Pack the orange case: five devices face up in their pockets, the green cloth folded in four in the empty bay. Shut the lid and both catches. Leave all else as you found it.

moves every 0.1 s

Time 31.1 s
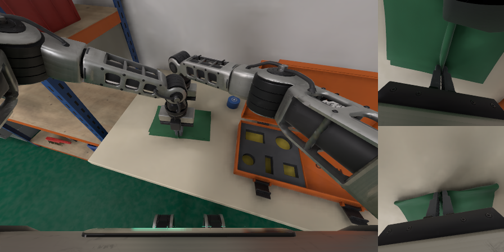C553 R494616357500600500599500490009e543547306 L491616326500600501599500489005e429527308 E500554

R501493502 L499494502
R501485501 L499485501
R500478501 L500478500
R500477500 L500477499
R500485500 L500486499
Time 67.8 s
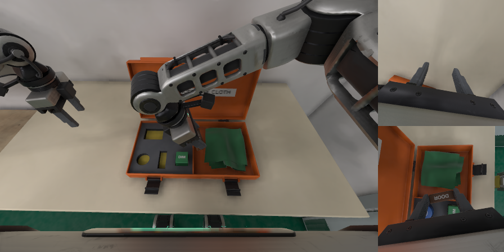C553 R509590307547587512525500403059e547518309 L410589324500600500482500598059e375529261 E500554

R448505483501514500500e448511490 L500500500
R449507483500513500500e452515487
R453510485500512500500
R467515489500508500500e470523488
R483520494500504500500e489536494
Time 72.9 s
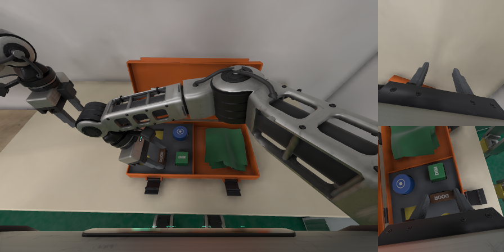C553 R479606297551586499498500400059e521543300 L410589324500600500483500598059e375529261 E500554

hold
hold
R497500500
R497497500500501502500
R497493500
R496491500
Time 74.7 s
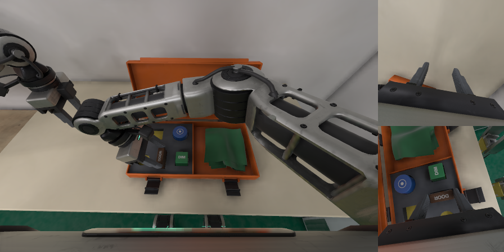C553 R478604297551586498497500400059e521543300 L409589324500600500482500598059e375529261 E500554

R495507500
R495508500e503507499
R499500500500500500500
hold
hold
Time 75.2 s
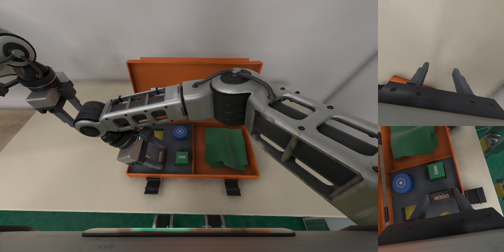C553 R479605297551586499498500400059e521544299 L410589324500600500482500598059e375529261 E500554

R499499500
hold
hold
R499496500
R499492500
R499490500
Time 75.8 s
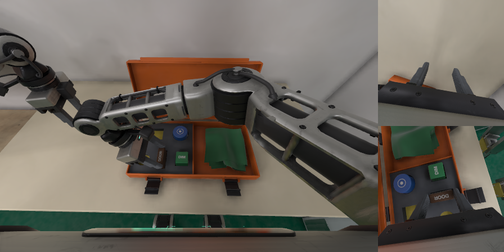C553 R479604297551586499497500400059e522543300 L410589324500600500482500598059e375529261 E500554

R500493500
R500496500
hold
R500500500
hold
hold
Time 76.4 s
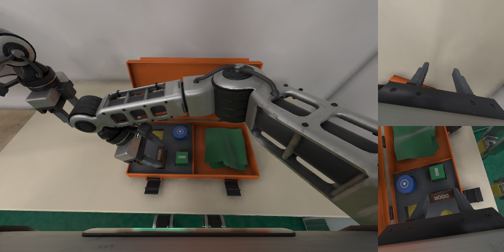C553 R479602297551586499497500400059e522542300 L410589324500600500482500598059e375529261 E500554

R499501500e500506498
R498503500e500510497
R497505500500500501500e500510497
R497505499e499511497
R497505499e501509498
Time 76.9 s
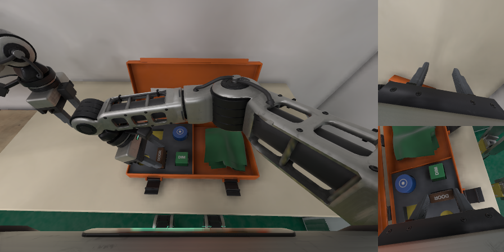C553 R478603297552586499497500400059e521547298 L410589324500600500482500598059e375529261 E500554

R496507499e501507498
R496507500e500506498
R496506500e500506498
R499499500500500500500e501497501
Re500497501
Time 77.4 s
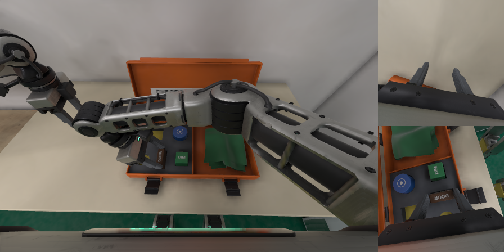C553 R479605297552585499498500400059e521549298 L410589324500600500482500598059e375529261 E500554

hold
hold
hold
hold
R499493500
R499488500e499490503
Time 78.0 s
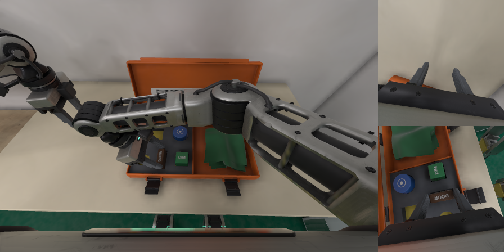C553 R479604297552585499498500400059e521549298 L410589324500600500482500598059e375529261 E500554

R500491500e500490503
hold
hold
R500500500
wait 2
R500500500500500502500
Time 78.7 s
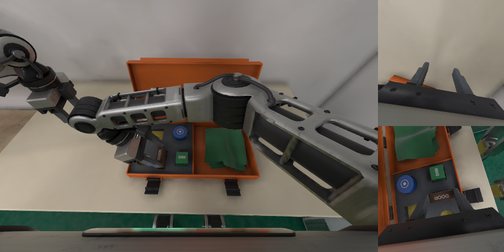C553 R479602297552586499498500400059e521546299 L410589324500600500482500598059e375529261 E500554

R501500500500500505500e510497506
R502500500500500508500e515495509
R503500500500500509500e518493510
R502500499500500508500
R501501500500500505500e510495505
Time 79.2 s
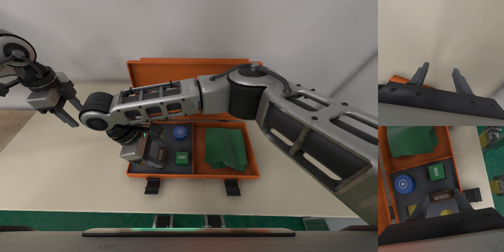C553 R479602297540591499498500400059e529544303 L410589324500600500483500598059e375529261 E500554

R501503500500500503500e504492504
R501504500e500493502
R500504500e498497500
R500505500e499498500
R500505500e500501500
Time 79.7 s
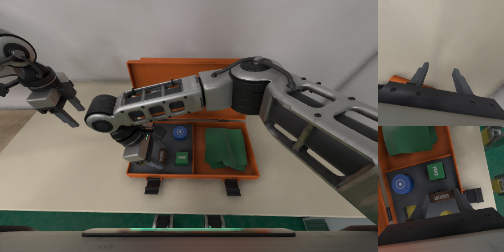C553 R480604297538592499498500400059e530541304 L410589324500600500482500598059e375529261 E500554

R500504500
R500504500500500500510
R500502500500500500506
hold
hold
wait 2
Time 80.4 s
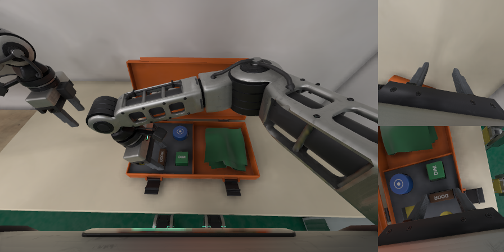C553 R480605297538592499498500400065e530542304 L410589324500600500482500598059e375529261 E500554

R511495504500504504500
R524490508500508507505
R535486512501511510500
R540484513501512511503
R543483515502513511500
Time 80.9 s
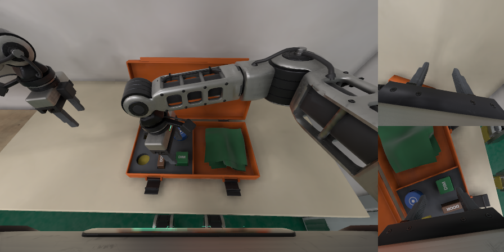C553 R491600301526596496485500401073e551540309 L410589324500600500482500598059e375529261 E500554

R545484516502513511503
R546486516502512510500
R546487517503511509500
R546487517503511509500e559491479
R546488517503511508504
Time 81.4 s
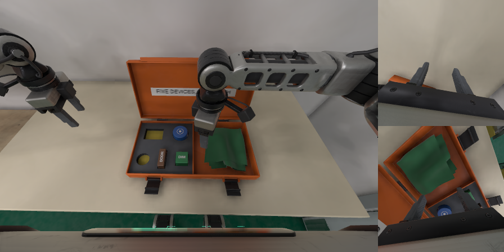C553 R518592310504600498461500408076e587537302 L410589324500600500482500598059e375529261 E500554

R547489518504511507500
R548491518503510506500
R548491518503509506500
R548492517503509505504
R548493518504509505500
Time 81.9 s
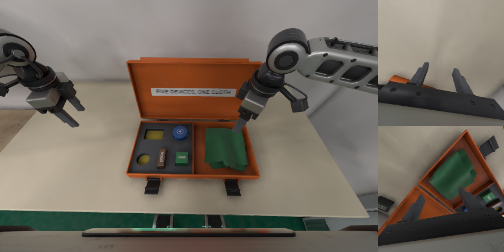C553 R544586320492600505445500417084e612534284 L410589324500600500482500598059e375529261 E500554

R548494520504509505500
R547495523504510505500
R544497527505512505504
R539499532506513505500e509496484
R534501537506514506503
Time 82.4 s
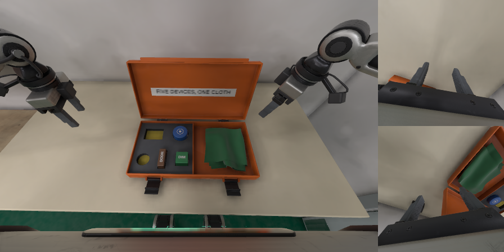C553 R568584334484597516429500430088e622532269 L410589324500600500482500598059e375529261 E500554

R526503541507515506500
R518507542507515505500
R508508543508515504500
R501510544508516504505
R495511546509516504500
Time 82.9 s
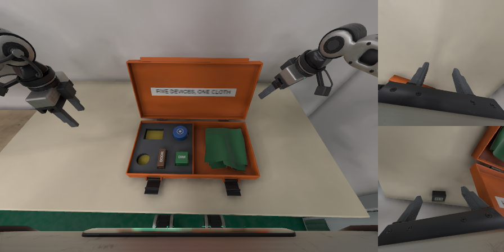C553 R577587356482592533412500452096e619535274 L410589324500600500482500598059e375529261 E500554

R491513547509515504500e482507525
R485514547509515503500
R481514546509516502504
R480517541508514502500
R482518535507511502500
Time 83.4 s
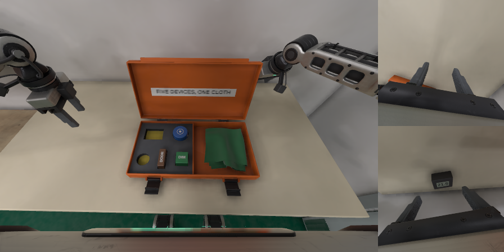C553 R570595381489585551402500478100e607541288 L410589324500600500482500598059e375529261 E500554

R488518521504507501500
R493516508502503500500
R497510501
hold
hold
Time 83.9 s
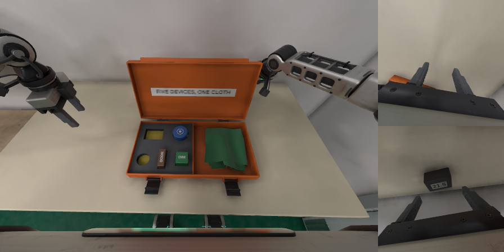C553 R567602387492583555401500485100e602545292 L410589324500600500483500598059e375529261 E500554

hold
hold
R499510500500500500487
R499519501500500500478
R499520501
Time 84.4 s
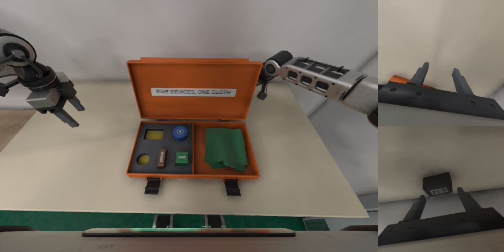C553 R567606387491583555401500485078e601547292 L410589324500600500483500598059e375529261 E500554

R500514501
R500508500
hold
hold
R500500500500500500476
hold
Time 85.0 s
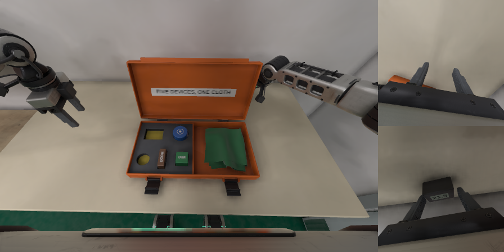C553 R567610387492583555401500485070e600549292 L410589324500600500482500598059e375529261 E500554

hold
hold
R500499500
R500493500
R500486500
R500482500
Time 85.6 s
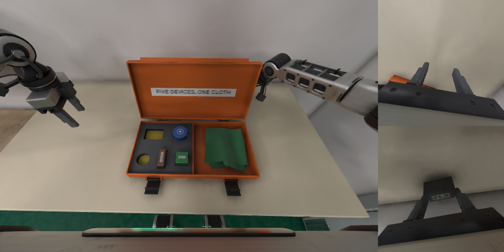C553 R567607387492583555401500485065e600547292 L410589324500600500482500598059e375529261 E500554

R500483500
R500489500
hold
hold
hold
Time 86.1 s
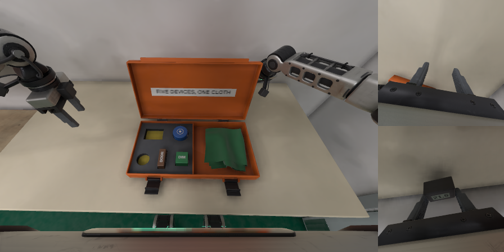C553 R567602387492583555401500485065e601546292 L410589324500600500482500598059e375529261 E500554

R506491491499499500500e510493494
R512483479499498500500e522487485
R519483465498497500500
R522488455497495500500
R520490450496495500500
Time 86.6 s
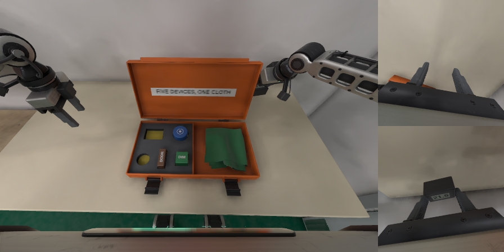C553 R575595370489585552402500479065e613540281 L410589324500600500483500598059e375529261 E500554

R516491448495495499500
R508491446495495499500
R500491446495496499500
R488492448495498499500
R476493452495499499500
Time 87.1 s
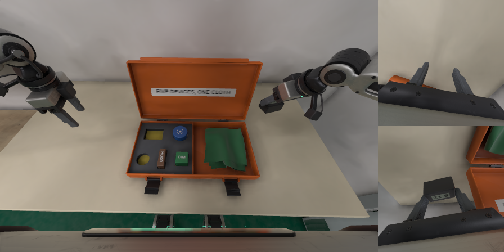C553 R575590342488589544404500473065e625535262 L410589324500600500482500598059e375529261 E500554

R465495460495500499500e500494501
R457497467495501499500e494499515
R451498474496501499500
R448500479497502499500
R448500483498503500500
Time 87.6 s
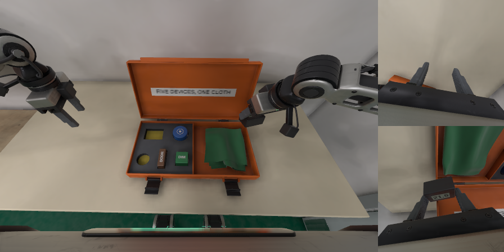C553 R550589327491592539403500476065e621537271 L410589324500600500482500598059e375529261 E500554

R447500486499503500500
R446500488500503500500e464509544
R446501490500504500500e458510543
R446501493502505501500e451510540
R446502495503505501500
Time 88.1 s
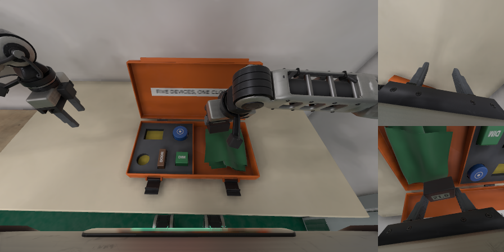C553 R521590322493591541401500484065e599542294 L410589324500600500482500598059e375529261 E500554

R446502497503504501500
R446502498503504501500
R446502500504505501500
R446503501505505501500e440503514
R446503503506505501500
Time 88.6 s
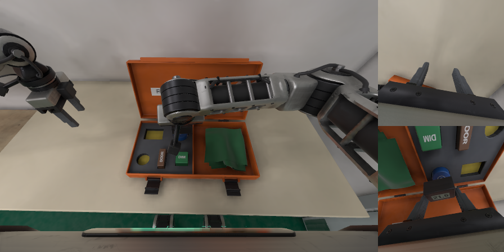C553 R491591322497588548400500493065e568547306 L410589324500600500482500598059e375529261 E500554

R446502504506505501500
R448504504506505500500
R453508504506505500500
R467514503504503501500
R483519502502501501500e483506494
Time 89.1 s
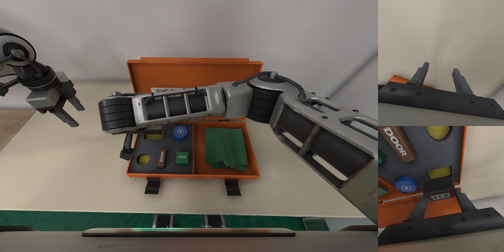C553 R469595323501583555400500502065e540550305 L410589324500600500482500598059e375529261 E500554

R495519502e494505497
R499515500
R500509500
hold
hold
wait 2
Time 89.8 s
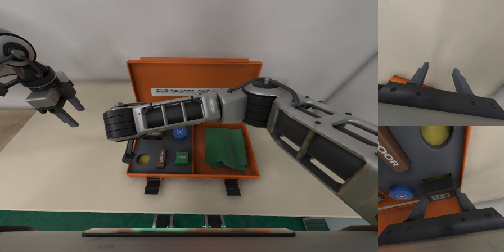C553 R467602324500583556400500501065e538552304 L410589324500600500483500598059e375529261 E500554

R501501500
R501503500
R501504500
R500505500
R500505500
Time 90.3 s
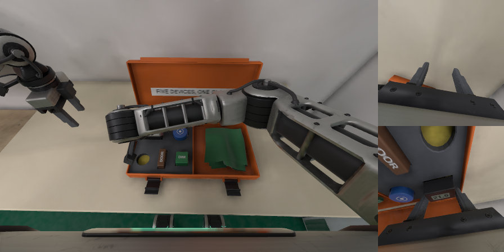C553 R468604324501583556400500501065e539553303 L410589324500600500482500598059e375529261 E500554

R500505499
R500505499
R500505499500500500500
R500505499
R500505499
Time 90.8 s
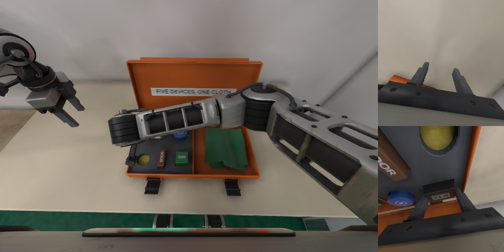C553 R468606324501583556400500502065e539554303 L410589324500600500482500598059e375529261 E500554

R500504499500500500510
R500502499500500500506
hold
R500500501
hold
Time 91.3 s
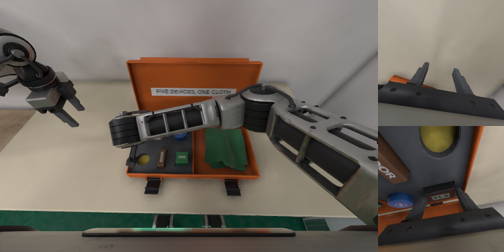C553 R468607324501583556400500502071e538555302 L410589324500600500482500598059e375529261 E500554

hold
R500500500
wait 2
R500487500
R501473500499499500500
R505465501498496499500e510480509
R509465502496491499500
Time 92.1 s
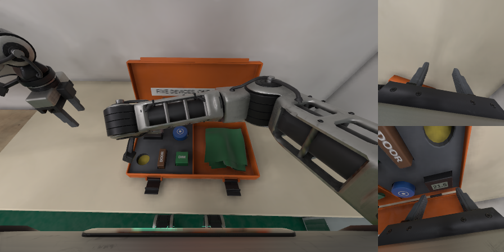C553 R468600324500583556400500500071e540550305 L410589324500600500482500598059e375529261 E500554

R513467503495487499500
R516470504494485498500
R517471505493484498500
R517472505493484497497
R517472505494484497500
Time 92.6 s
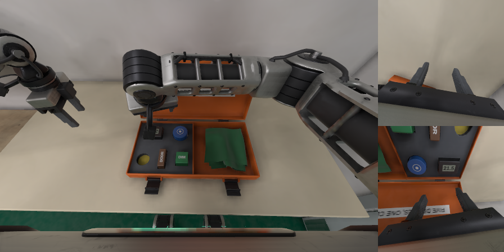C553 R477581326489589543404502471068e555541309 L410589324500600500483500598059e375529261 E500554

R517473505494483497500
R517474506494483496500
R517475507494484495500
R518475508495484495500
R518476508495484495500
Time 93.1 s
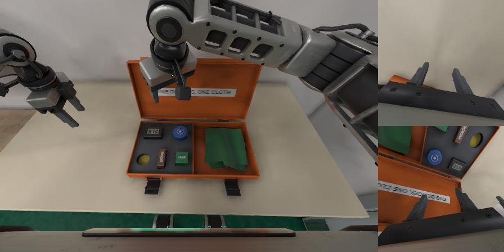C553 R487567329484594529418504443068e565533309 L410589324500600500482500598059e375529261 E500554

R518477509495483495500
R518478510496483495500e510484499
R518480511496483494500e508484499 Le499498500
R518481512496484494500
R517483513497484494500
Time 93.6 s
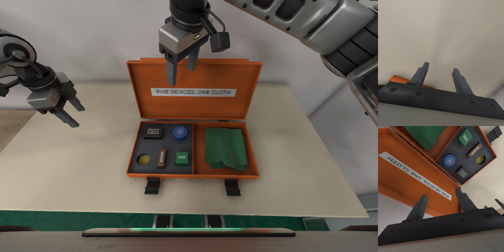C553 R496555335486598516441505420068e570525308 L410589324500600500482500598059e375529261 E500554

R517484513498483494497
R516487514498483494500e502483498
R515490516499483494500e500479498
R514492518500483494500
R513495519500483494500
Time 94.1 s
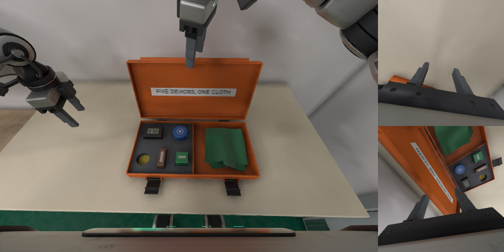C553 R505548343493599510470507405065e570517308 L410589324500600500483500598059e375529261 E500554

R511499520501483494500
R509503521501484494500
R507514518501487495500
R504526513502490497500
R502532506501495498500
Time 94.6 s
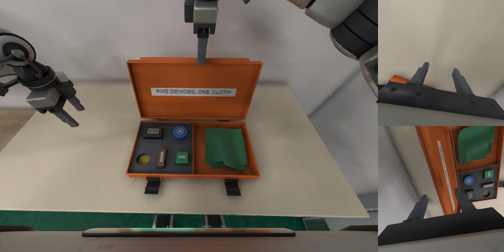C553 R509554352500600510497510401065e567518308 L410589324500600500483500598059e375529261 E500554

R501529500501499499491
R499516487500500500500
R499503474500500501481e513501498
R499497464502500500500
R500499458503500500500
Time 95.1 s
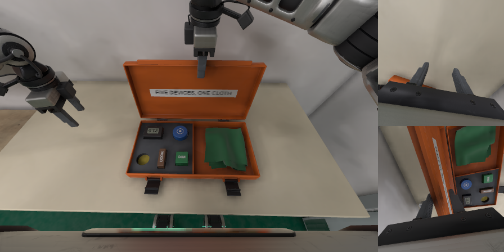C553 R509560343500599512498512401038e573522308 L410588324500600500482500598059e375529261 E500554

R499502455505500500500
R499507453507500500500
R499513454509500500500
R499518457511500500540
R499519461514500500540e498499500
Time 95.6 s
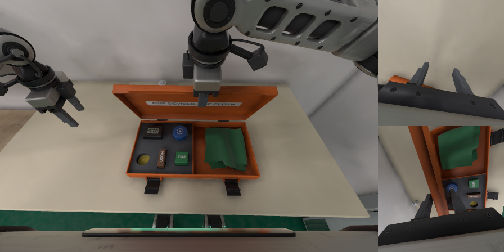C553 R509564319500596529498529404058e580524306 L410588324500600500482500598059e375529261 E500554

R499522463514500500540e492491501
R499529465509500500526e489499504
R499535467503500500500e485512505 Le500499499
R500532474
R500524482
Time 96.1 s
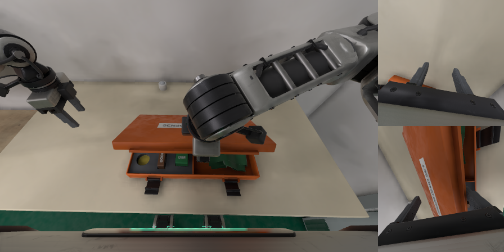C553 R508581301500591542498542409104e574527308 L410589324500600500482500598059e375529261 E500554

R500512491
hold
hold
hold
hold
L510502511501496496500
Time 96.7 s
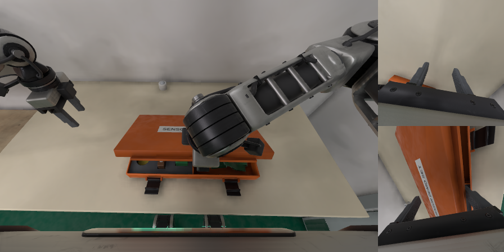C553 R508584299500591542498542409104e573529308 L410589324500600500483500598059e375529261 E500554

L521503524502492493503
L528505533502489490500
L531505537503488489500
L533505539504487489500
L533504540505487489504
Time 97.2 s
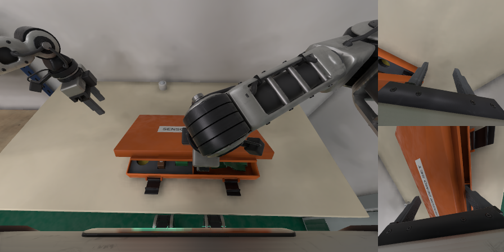C553 R508584299500591542498542409104e573529308 L424591341517598506463501593062e381532274 E500554

L533504540506487489500
L532505540507486489500
L532504540507486489500
L532504540507487490503
L532504541508487490500
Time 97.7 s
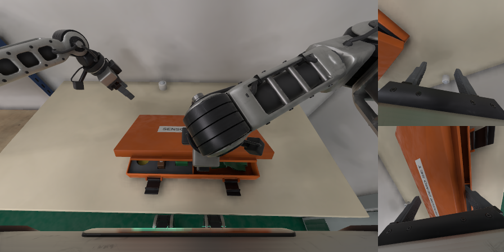C553 R508584299500591542498542409104e573529308 L442594363533592523441501581069e391537286 E500554

L531504541509487490500
L530504541509486491500
L531504542510486492504
L531503542510487492500
L529503541510487492500
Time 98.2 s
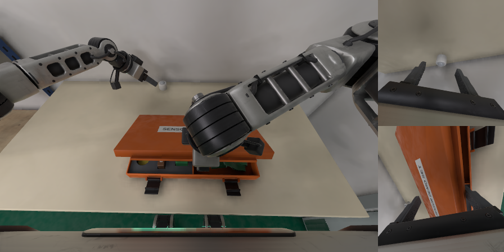C553 R508584299500591542498542409104e573529308 L457596383538581544425500566073e405543296 E500554

L526505538510488494500
L523508532509489495500
L514513519506493497500
L504514507
L499509502
